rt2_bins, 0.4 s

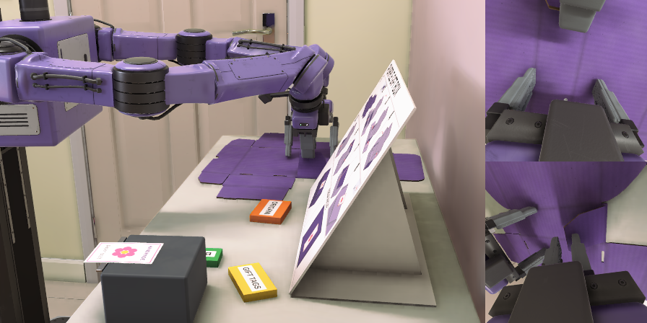R 644 -43 834, 6 43 -90, -14 -89 -44, 20. L 651 48 798, -5 -30 -95, -99 16 0, 94. Base. Camera 591 -1302 1198, -7 95 -30, 100 7 -3

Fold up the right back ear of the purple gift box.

0 128 130 130 119 128 128 201 128 128 128 128 128 128 0 128 128 128
